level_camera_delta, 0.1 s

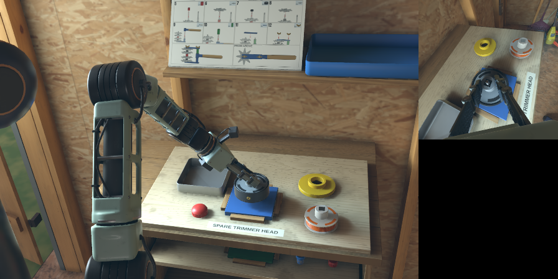R 53 821 1118, 61 76 21, 32 0 -95, 34. Camera 940, -4 52 85, 100 8 0

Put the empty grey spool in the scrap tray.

R500493500500500500489
